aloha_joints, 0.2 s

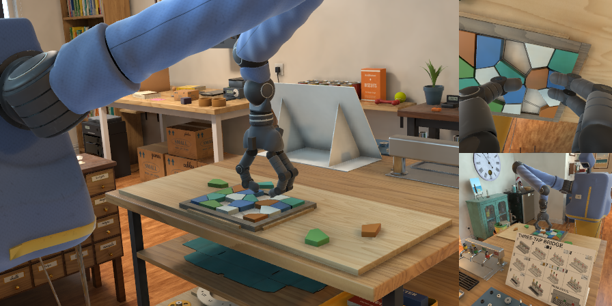R joints 121 39 -126 128 -65 9 -109, 603 -203 900, 0 -2 -100, 23 -97 2, 46, tips 0 -35 159, 15 33 160, -15 34 160. Torso joints 618. Camera -273 -1321 1341, 55 80 -23, 81 -58 -6
[2.109, 0.677, -2.195, 2.233, -1.132, 0.159, -1.908, 0.30, 0.000, -0.035, 0.159, 0.015, 0.033, 0.160, -0.015, 0.034, 0.160, 0.618]

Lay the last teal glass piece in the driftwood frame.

[2.101, 0.611, -2.185, 2.180, -1.116, 0.180, -2.041, 0.31, 0.000, -0.036, 0.159, 0.015, 0.035, 0.160, -0.015, 0.034, 0.160, 0.617]
